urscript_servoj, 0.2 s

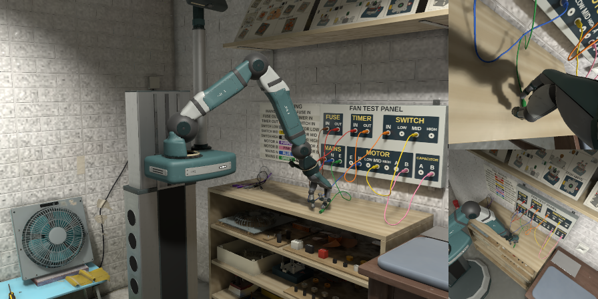R joints -57 45 111 -4 -6, 330 444 23, -4 -17 -98, 46 87 -17, 14, tips 15 27 124, 15 67 125, 7 44 74. Torso joints 660. Base. Camera 1241 -838 457, -75 65 -14, 66 75 -1
servoj([-1.0030, 0.7831, 1.9435, -0.0633, -0.1035])
rq_move(219)
set_thumb([0.015, 0.027, 0.124])
set_index([0.015, 0.067, 0.125])
set_middle([0.007, 0.044, 0.074])
set_torso([0.660])
set_base([0.000, 0.000, 0.0000])

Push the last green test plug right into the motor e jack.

servoj([-1.0013, 0.7522, 1.9500, -0.0411, -0.1037])
rq_move(220)
set_index([0.015, 0.066, 0.125])
